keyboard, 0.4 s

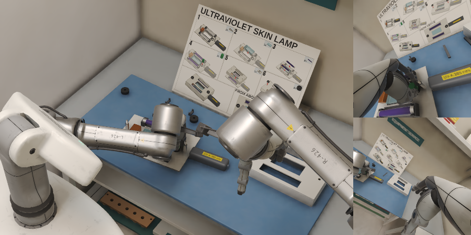R 184 948 820, 0 100 0, 60 0 80, 104, tips 9 -10 133, 25 112 135, 7 113 135, -11 113 131. L 27 1269 1194, -1 100 1, -14 0 -99, 7, tips 17 -39 133, 30 -59 135, 2 -64 135, -11 -47 60. Base. Camera 1315, 1 70 72, 100 -2 0

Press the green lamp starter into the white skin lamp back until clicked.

R> a1 L> d25 r64 s11 e3 z3 thumb 0 3 0 index -1 -6 0 middle 0 -4 1 ring 0 1 3
